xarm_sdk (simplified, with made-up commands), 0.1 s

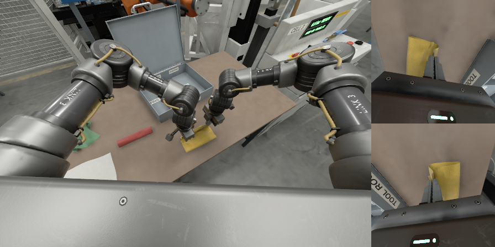R 499 -109 895, 6 11 -99, -84 -53 -11, 2. L 419 20 896, 13 1 -99, 84 53 11, 2. Base. Head 2 58. Camera 119 3 1492, 53 2 -85, 4 -100 0
right.set_servo_cartesian([498.9, -109.4, 895.4, -173.5, 3.3, -57.1])
right.set_gripper_position(15)
left.set_servo_cartesian([418.8, 19.9, 895.9, 173.5, 3.5, 121.9])
left.set_gripper_position(12)
base.move(0.0, 0.0, 0.0)
head.move(2.1, 58.0)

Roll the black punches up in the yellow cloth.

right.set_servo_cartesian([480.4, -120.6, 896.6, -171.9, 4.1, -57.1])
right.set_gripper_position(0)
left.set_servo_cartesian([400.2, 8.0, 896.7, 172.1, 3.9, 122.0])
left.set_gripper_position(0)
head.move(2.2, 58.1)
